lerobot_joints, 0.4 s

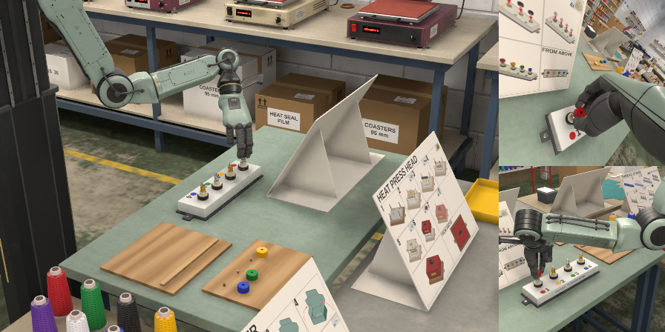R joints -57 16 84 -38 -106 94, 452 339 99, 1 1 -100, 69 -72 0, 19, tips 19 37 148, 31 76 150, 8 75 150, -13 51 67. Torso joints 836. Base. Camera 1587 -1248 988, -52 74 -43, 82 57 -2
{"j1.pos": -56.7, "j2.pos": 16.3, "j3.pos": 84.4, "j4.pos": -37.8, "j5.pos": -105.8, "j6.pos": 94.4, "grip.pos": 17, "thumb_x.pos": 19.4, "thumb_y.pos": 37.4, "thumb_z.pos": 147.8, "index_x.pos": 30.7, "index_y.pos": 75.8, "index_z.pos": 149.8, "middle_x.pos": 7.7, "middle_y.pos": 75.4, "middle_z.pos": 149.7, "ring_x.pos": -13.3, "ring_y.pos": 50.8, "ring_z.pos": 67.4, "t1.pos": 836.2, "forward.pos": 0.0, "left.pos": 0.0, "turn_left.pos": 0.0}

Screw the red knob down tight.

{"j1.pos": -56.0, "j2.pos": 21.1, "j3.pos": 77.7, "j4.pos": -35.6, "j5.pos": -112.2, "j6.pos": 105.9, "grip.pos": 4, "thumb_x.pos": 19.4, "thumb_y.pos": 46.4, "thumb_z.pos": 145.8, "index_x.pos": 29.8, "index_y.pos": 70.6, "index_z.pos": 148.2, "middle_x.pos": 7.6, "middle_y.pos": 70.0, "middle_z.pos": 147.8, "ring_x.pos": -14.3, "ring_y.pos": 51.8, "ring_z.pos": 67.4, "t1.pos": 836.2, "forward.pos": 0.1, "left.pos": 0.0, "turn_left.pos": 0.0}
